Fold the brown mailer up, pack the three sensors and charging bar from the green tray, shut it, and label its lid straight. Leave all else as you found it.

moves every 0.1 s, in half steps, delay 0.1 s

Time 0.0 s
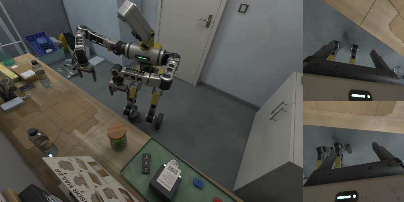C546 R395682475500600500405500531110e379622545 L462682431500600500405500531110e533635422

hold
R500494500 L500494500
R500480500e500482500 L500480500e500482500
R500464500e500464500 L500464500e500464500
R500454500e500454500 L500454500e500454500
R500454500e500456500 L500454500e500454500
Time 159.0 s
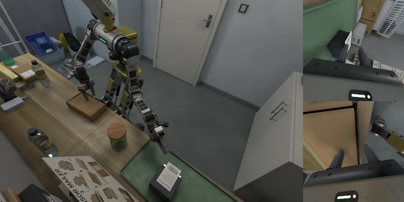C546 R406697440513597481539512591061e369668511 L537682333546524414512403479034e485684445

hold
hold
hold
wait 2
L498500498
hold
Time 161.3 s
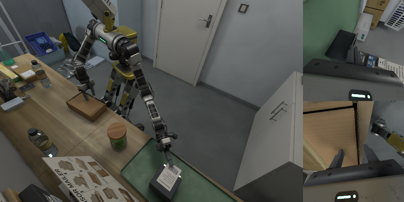C546 R406697440513597481539512591061e369668511 L543690320530524408507403477000e506677440

L496470506500502500500
L481436521502508500500e533496530
L464408536504516500500e558486545
L442404543506532500500e589464556
L424418542508548502500
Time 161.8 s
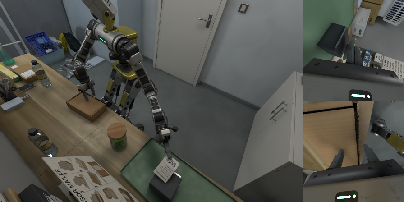C546 R406697440513597481539512591061e369668511 L537675326522526406505403475000e512676446

L412430542510556502500
L408436544510556500500
L404442547510558500500
L402448549508560500500e553432514
L400458553506562500500e512482501
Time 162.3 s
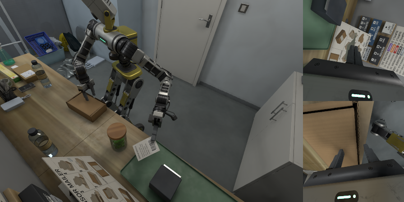C546 R406697440513597481539512591061e369668511 L514657338475534410490406467000e539655457

L399466557502564498500e498502494
L397470559502564498500
R498500500502500498486 L397474559502564500500
R486468493500502490500 L397482561502564500500
R471434485499506482475e479478489 L399488563500562500500
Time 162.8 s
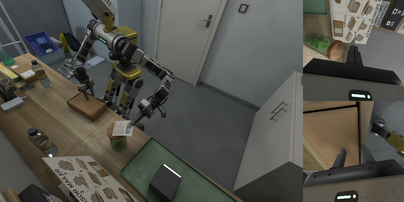C546 R406696440515597482539511591047e369668511 L487649354430537439472407475000e541652454

R453422476497508474500 L399492567500562500500
R441430471497510468477 L401498569500562500500
R432436469494512464500 L403504569500564500500
R437442473494510466500 L403506569500564500500e487488441
R459464484497506480500 L403506569500562500500e485478433
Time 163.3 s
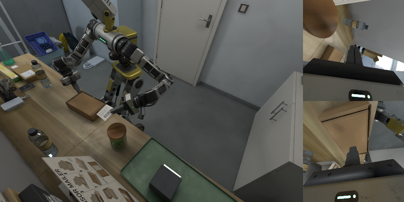C546 R391677433538589476550502587000e363663510 L460649372408538487462408495000e538652443

L403510571500562498500e480472425
L405516568500562498500e472464415
L409518564500558498500e466454411
L426516551500546500500e470446423
L446514539500534502500
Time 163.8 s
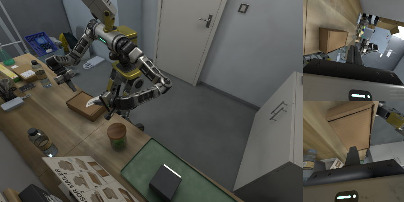C546 R388674432543587475551500586000e362661509 L434652390416539537464408516000e532643422

R500500500 L455512530502528504500
L457512528502528504500
L457514528502528506500e452516466
L453514530504528510500e433566481
L450516534507530514500e419584490
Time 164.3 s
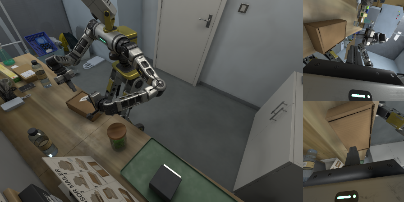C546 R388674432543587475551500586000e362661509 L422656399428535560474406523000e522637409

L448520534507532514500
L442542537507540518500
L436568541509550522500e365560492
L442596537509544518500e374548502
L457608526505528512500
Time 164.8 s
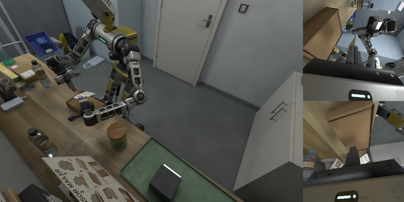C546 R388674432543587475551500586000e362661509 L407668409452519586499402521000e494657406

L479576513502512504500
L494528504
hold
hold
hold
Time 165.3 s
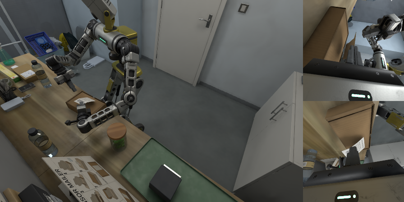C546 R388674432543587475551500586000e362661509 L403680412459516590503402519000e480662408

L500500498500500500500
L496504508
L493508528500496500500
L491518530
L492530510
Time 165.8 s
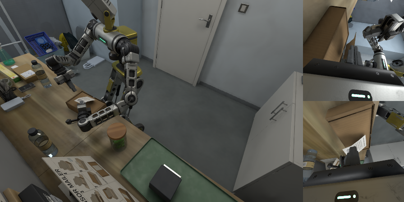C546 R388674432543587475551500586000e362661509 L402682415458516589503402519000e482663409

L492538492
L491540488
L494530492
L498516496
hold
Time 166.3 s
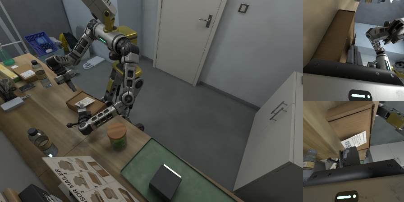C546 R388674432543587475551500586000e362661509 L400690414457516589503402519000e477664411

hold
hold
hold
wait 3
R528528491516498535514 L500500502500502500500
R555554481529496565510 L498500502500504500500
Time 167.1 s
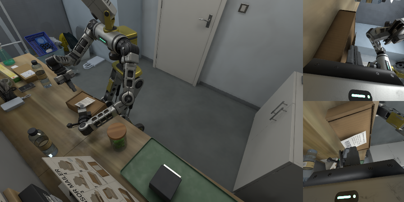C546 R388675432540588476551500586000e362661509 L400691414458516589503402519000e477664411

R565560477522498549500 L498500500
R551558482509500518500
R530560489
R514558493498500500500
R506546498
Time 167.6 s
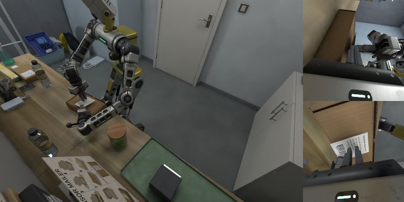C546 R401691427514598489549503587010e371659498 L400691414459516590503402519000e475664410

R500528500 L500500500500500500514
R500520502 L500496502502502502512
hold
L500500500500500500500
L502500496
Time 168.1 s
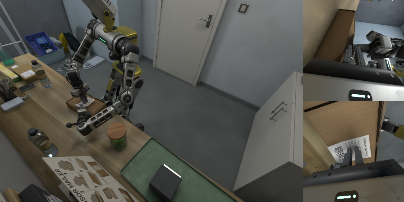C546 R401696427513598488549504587010e372661500 L400691414459516590504402519012e475664410

L509500480
R500506500 L518494459500498498509
R500494492 L524470455489496488500
R499482484502500500540e497480482 L524442457479494477512
R501484486500500500540 L524432453473494473500
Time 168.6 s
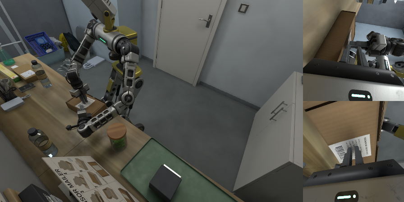C546 R401695426513598489549503587010e372661499 L404686406459524588497403525030e477661408

R500494496500500500540 L522438451475492473500
R500500500500500500524 L514462467485494483500
R500502500 L506486490
R500514500
R500524500
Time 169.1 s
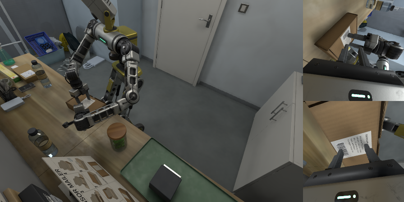C546 R401694425513599489549503587065e372658497 L408676398460542581481409538030e484652401

R500518500
hold
L500502498
hold
R498508502
R496488502
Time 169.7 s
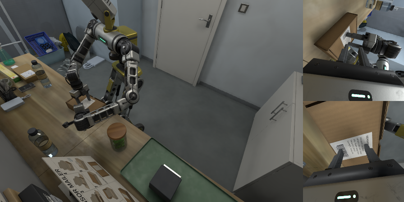C546 R401696425513599489549504587065e372659497 L408676399460542581481409538030e484653401

R492462506500500498505
R481432519496500490500
R468420536493498482500
R460418546491498478500e444492541
R460420550491500478500e426476545
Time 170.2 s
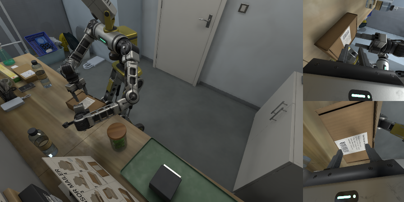C546 R397683429520597486549503587070e367658500 L408676398460542581481409538030e484653401

R461424556491500478500e415464556
R465432558493498478500e421460562
R478458539495498486500e452472540
Re483488515
hold
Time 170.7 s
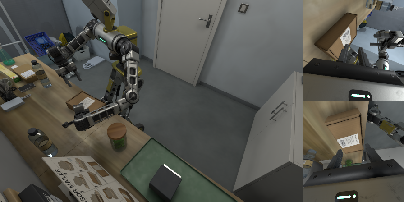C546 R388666442536591479549501587070e349651514 L407675399460542581481409538030e484652401

hold
hold
R500500500
hold
hold
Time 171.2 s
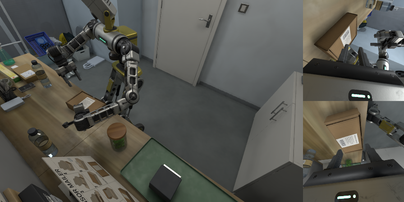C546 R388666442537591479548501588070e349651514 L408676398460542581481409538030e484652401

hold
hold
hold
hold
hold
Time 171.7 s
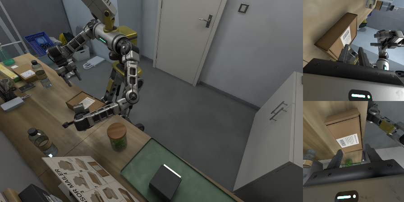C546 R388666442537591479548501588070e349651514 L408676398460542581481409538030e484652401

done
